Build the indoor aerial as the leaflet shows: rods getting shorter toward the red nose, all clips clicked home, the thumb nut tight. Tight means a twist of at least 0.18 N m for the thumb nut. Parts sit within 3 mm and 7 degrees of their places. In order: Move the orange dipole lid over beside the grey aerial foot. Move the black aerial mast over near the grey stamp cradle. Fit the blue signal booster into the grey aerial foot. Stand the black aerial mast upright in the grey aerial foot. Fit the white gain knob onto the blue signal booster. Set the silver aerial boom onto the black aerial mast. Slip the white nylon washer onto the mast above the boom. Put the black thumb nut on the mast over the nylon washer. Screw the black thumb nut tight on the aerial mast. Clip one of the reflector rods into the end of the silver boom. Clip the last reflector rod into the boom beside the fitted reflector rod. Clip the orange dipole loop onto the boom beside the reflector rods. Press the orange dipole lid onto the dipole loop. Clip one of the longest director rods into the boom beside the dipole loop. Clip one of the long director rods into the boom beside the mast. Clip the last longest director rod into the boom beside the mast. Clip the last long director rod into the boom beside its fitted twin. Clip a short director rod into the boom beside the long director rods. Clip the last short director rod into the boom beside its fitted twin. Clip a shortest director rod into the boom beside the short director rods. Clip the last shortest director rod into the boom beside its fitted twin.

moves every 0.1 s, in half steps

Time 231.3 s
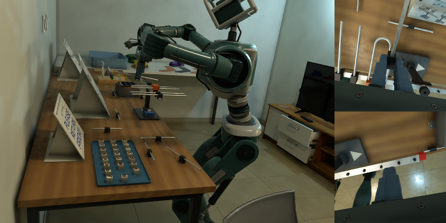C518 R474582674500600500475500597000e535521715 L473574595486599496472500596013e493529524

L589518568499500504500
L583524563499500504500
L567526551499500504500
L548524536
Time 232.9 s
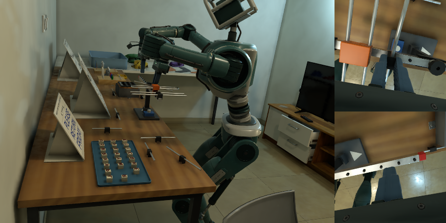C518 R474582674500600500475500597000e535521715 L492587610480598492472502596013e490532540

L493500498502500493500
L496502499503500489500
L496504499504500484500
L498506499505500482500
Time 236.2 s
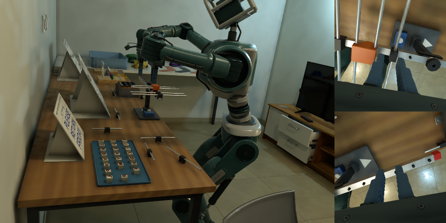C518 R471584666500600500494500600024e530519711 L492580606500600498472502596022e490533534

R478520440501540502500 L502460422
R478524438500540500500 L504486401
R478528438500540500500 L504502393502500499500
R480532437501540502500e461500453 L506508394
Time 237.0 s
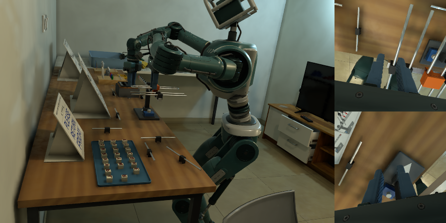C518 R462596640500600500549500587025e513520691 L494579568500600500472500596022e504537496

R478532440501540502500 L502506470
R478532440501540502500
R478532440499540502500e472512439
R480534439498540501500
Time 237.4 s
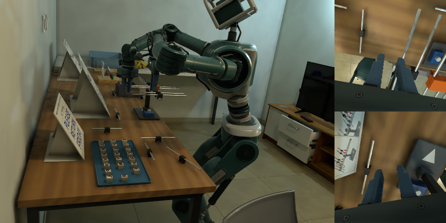C518 R457603627500600500573500569025e507523679 L494580565500600500472500596022e507536492

R478532440498538501500
R480532439500538500500 L500500500
R478532440501540502500
R480532439501540502500
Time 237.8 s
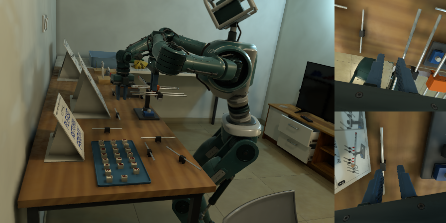C518 R453609616501600500587499549025e502529666 L494580565500600500472500596022e507536492

R482528445501534502500
R485522454499528502500e493518448
R490512474499516502500
hold
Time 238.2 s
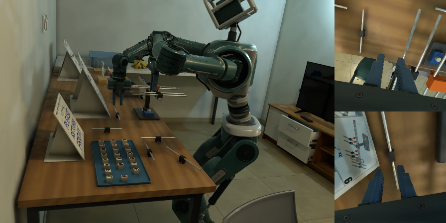C518 R450614607500600500595500530025e500533655 L494580565500600500472500596022e507536492

R500502500500502500500
hold
hold
R501510510500502500500
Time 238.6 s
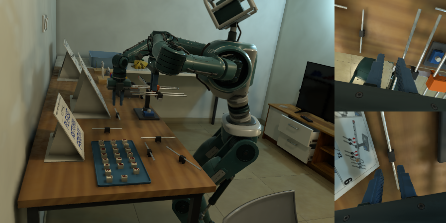C518 R450614607500600500596500529025e500533655 L494580565500600500472500596022e507536492

R503522518500504500500
R504540515500504500500
R502550508
R501546502
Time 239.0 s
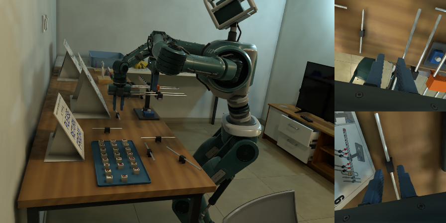C518 R450623610500600500596500527025e500537657 L494580565500600500472500596022e507536492

R500536500
R500526500
R500518500
R500510500
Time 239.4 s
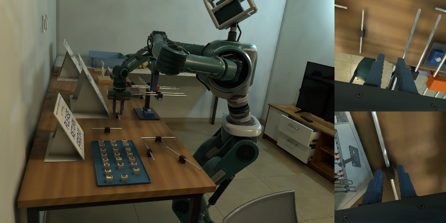C518 R450627610500600500596500527025e500541656 L494580565500600500472500596022e507536492

hold
hold
R500500500500500500475
hold
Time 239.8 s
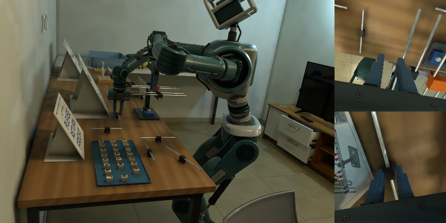C518 R450628610500600500596500527015e500541656 L494580565500600500472500596022e507536492

hold
hold
hold
hold
R500478500
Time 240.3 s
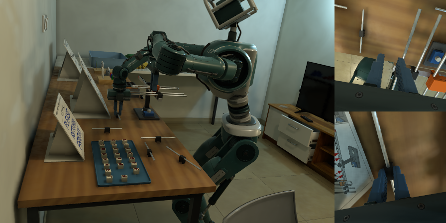C518 R450628610500600500596500527013e500541656 L494580565500600500472500596022e507536492

R499452502500496500500e501466504
R492428507502486501500
R486418510502474501500
R482416511504466501500
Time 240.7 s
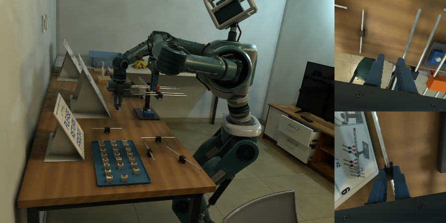C518 R449615611499600501593501536013e500533658 L494580565500600500472500596022e507536492

R481418512504462501500
R481420512504462501500e509462502
R483420513505462503500
R490420515505464503500
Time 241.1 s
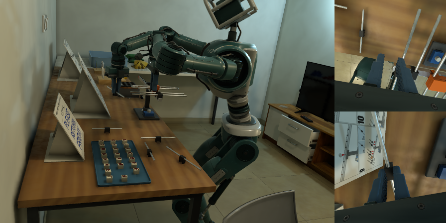C518 R446600613497600503582500557013e502526659 L494580565500600500472500596022e507536492

R500424521505464503500
R511434524505464503500
R522446525503462503500
R526466526503462503500e521464542
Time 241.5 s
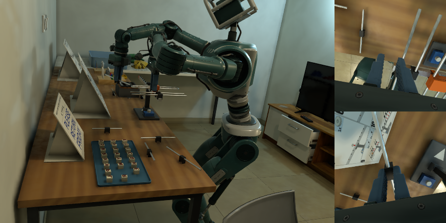C518 R447583618493600505561500579013e505518665 L494580565500600500472500596022e507536492

R527482528503462503500
R527490528503464503500
R526492526501464504500
R529492527503462503500
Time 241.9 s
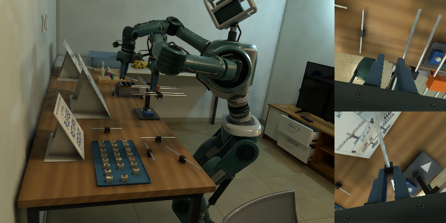C518 R453580623488599504537501593013e509513675 L494580565500600500472500596022e507536492

R531492528503462503500
R543494531501462504500
R554496534501464502500
R565498537501464502500e542488567
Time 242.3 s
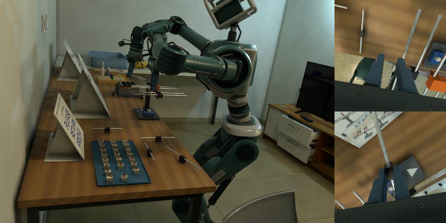C518 R460579629484599502513500599013e515512687 L494580565500600500472500596022e507536492

R570500540501464504500
R574504541499462504500
R572506539499462502500
R562508534501468502500
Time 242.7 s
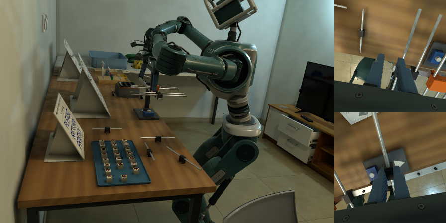C518 R475579637480598497486500599013e526512702 L494580565500600500472500596022e507536492

R547506526501476502500
R527502515500486500500
hold
hold
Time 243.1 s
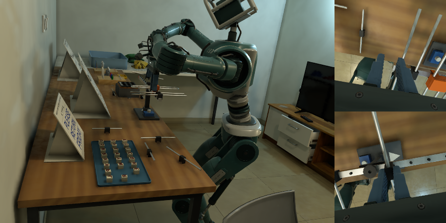C518 R484580642480598494471500596013e531514708 L494580565500600500472500596022e507536492

hold
hold
R501508504500502500500
R502514508498504501500
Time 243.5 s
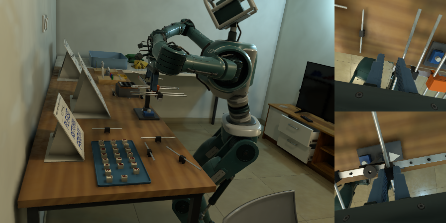C518 R484581642480598494472500596013e531514708 L494580565500600500472500596022e507536492

R505516509498506499500e506502507
R505516509498506499500
R504518505
R501520502
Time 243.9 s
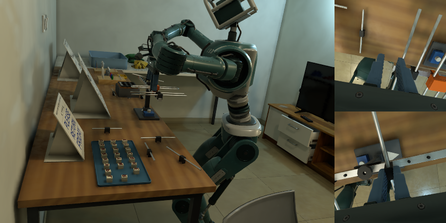C518 R484584643480598493475501597013e532515710 L494580565500600500472500596022e507536492

R498518501
R498514501
R498508499
R493502498
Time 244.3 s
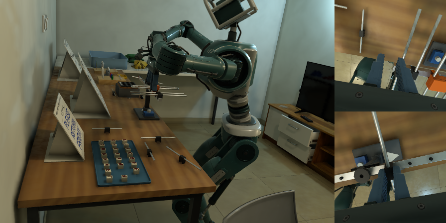C518 R484587643480598494475501597013e531516710 L494580565500600500472500596022e507536492

R493502498503500495500
R496504499503500489500
R496504499504500484500
R496506499505500482500
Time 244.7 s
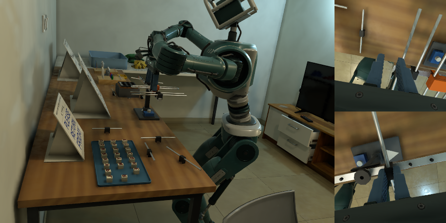C518 R484587643488599495475501597013e528516707 L494580565500600500472500596022e507536492

R498510499505500482500
R498510499505500482500
R500506500503500489500
R500506500
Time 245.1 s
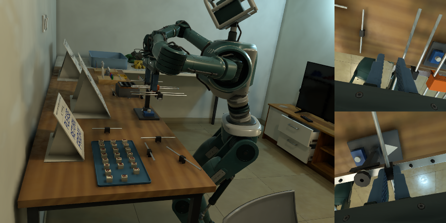C518 R483588643499600499475501597013e524517704 L494580565500600500472500596022e507536492

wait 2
R500512500
R500520500
R500526500
R500530500
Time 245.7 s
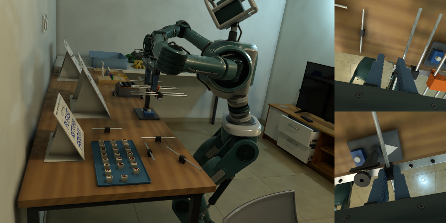C518 R483589643499600499475501597013e524517704 L494580565500600500472500596022e507536492

R500534500
R500536500e492506494
hold
R500534500
